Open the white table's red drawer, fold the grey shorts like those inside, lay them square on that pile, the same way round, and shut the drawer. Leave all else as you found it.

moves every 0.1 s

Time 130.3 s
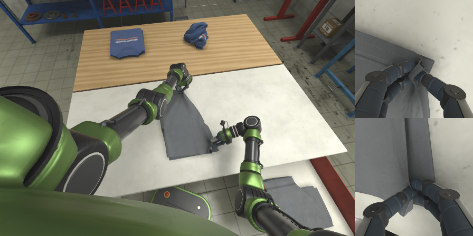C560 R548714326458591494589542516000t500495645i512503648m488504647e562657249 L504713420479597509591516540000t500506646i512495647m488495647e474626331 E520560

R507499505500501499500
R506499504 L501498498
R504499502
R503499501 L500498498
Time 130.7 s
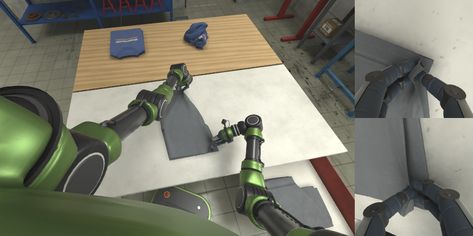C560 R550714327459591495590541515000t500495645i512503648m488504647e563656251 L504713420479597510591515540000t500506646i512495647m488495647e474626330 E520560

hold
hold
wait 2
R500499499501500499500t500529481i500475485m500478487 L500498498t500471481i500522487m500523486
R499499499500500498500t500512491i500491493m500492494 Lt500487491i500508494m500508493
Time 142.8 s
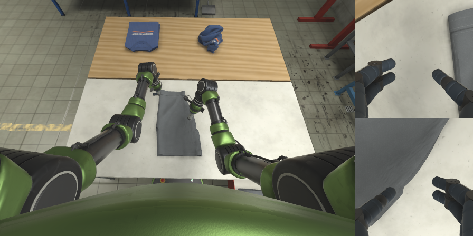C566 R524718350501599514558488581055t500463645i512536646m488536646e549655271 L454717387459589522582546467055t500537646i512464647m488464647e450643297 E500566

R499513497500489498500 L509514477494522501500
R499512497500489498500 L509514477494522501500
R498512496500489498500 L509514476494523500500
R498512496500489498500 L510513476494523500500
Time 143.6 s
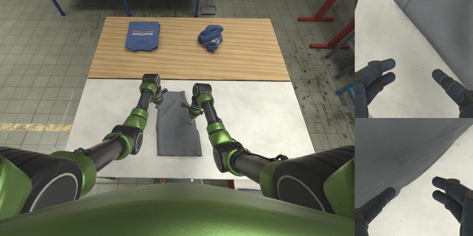C566 R523726348501599514537487592055t500463645i512536646m488536646e547654273 L459726373471592527557539427055t500537646i512464647m488464647e451648288 E500566

R499511494499489499500 L511512471492522497500
R499511494499489499500 L511512470492522497500
R499511494499489499500 L511511469492522496500
R499510494499489499500 L511512468492522496500
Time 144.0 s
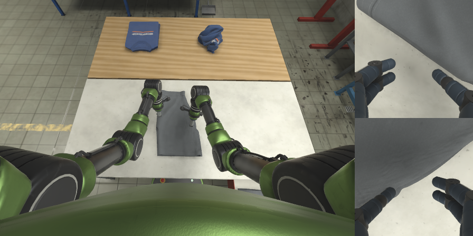C566 R522731346500599513524488596055t500463645i512536646m488536646e546654274 L464731363482595524535529411055t500537646i512464647m488464647e451650283 E500566

R499510493498489499500 L510511467491522495500
R499510493498489499500 L510510466491521495500
R499510492498489499500 L510509465491521495500
R499509492498490499500 L510508467492519495500
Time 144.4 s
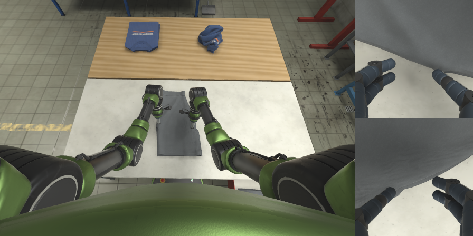C566 R522734344500599510511490599055t500463645i512536646m488536646e545653275 L467734352493598518514519403055t500537646i512464647m488464647e451652278 E500566

R499508493498491499500 L509507469492517495500
R500506494498492499500 L507504475492514496500
R500504495 L504502481492510497500
R500502497499496500500 L502501488494506498500
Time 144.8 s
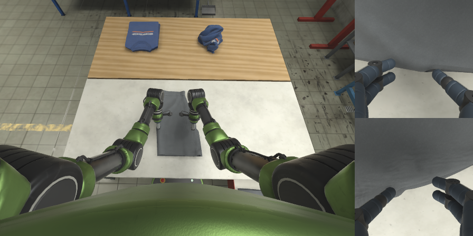C566 R522736343500600509503491600055t500463645i512536646m488536646e544653276 L470736344499599510500510401055t500537646i512464647m488464647e451653275 E500566

hold
hold
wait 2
R500502499 L500502499499501500500
R500504499499500500500 L500505499
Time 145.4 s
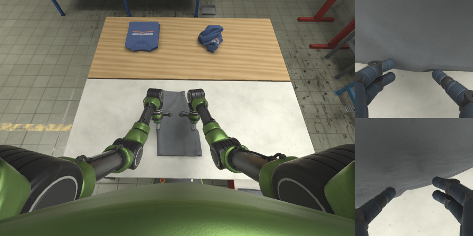C566 R522736342500600508502492600055t500463645i512536646m488536646e544653276 L470736343500600508498508400055t500537646i512464647m488464647e451653276 E500566

R500509499498500500500 L500509500498500500500
R500512500497501500500 L500512500498500500500
R500516500497501500500 L500515500497500500500
R500518499496501500500 L500518500496500500500
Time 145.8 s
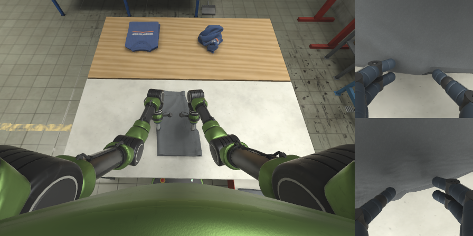C566 R522739343500600506502494600055t500463645i512536646m488536646e544652279 L470739343500600506498506400055t500537646i512464647m488464647e451652279 E500566

R500518499496500500500 L500518499496500500500
R500516499 L500517500496500500500
R500512499497500500500 L500513499
R500509499 L500509499498500501500
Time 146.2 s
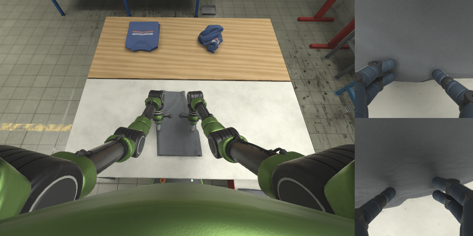C566 R522745342500600502502498600055t500463645i512536646m488536646e542648285 L470745343500600501498501400055t500537646i512464647m488464647e453648286 E500566

L500505498
hold
hold
hold
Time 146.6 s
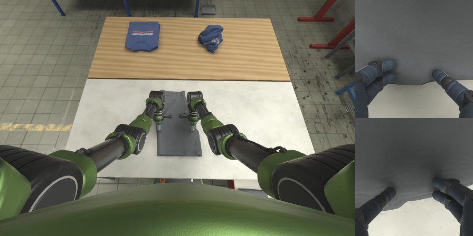C566 R522747342500600500503500600055t500463645i512536646m488536646e541647288 L470747343499600500498500400055t500537646i512464647m488464647e453647288 E500566

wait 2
R500501499 L500500499
R500502499 L500501499
R500503498 L500502499
R500502499 L500502499
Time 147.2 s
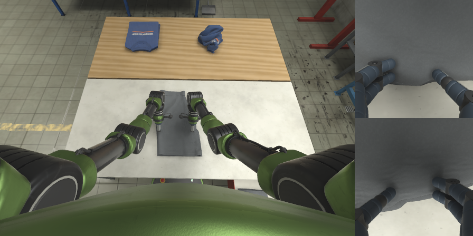C566 R522748342500600500503500600055t500463645i512536646m488536646e541647288 L470748343499600500498500400056t500537646i512464647m488464647e454647289 E500566

R500502499 L500502499
R500503499 L499502499
R500503499 L499503499
R500503499 L500503499
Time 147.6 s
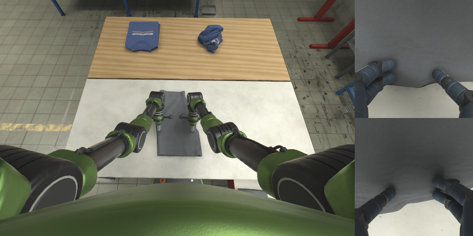C566 R522749342500600500503500600055t500463645i512536646m488536646e541646289 L470749343499600500498500400056t500537646i512464647m488464647e454646290 E500566

R500503499 L500503499
L500503499
R500502499
hold
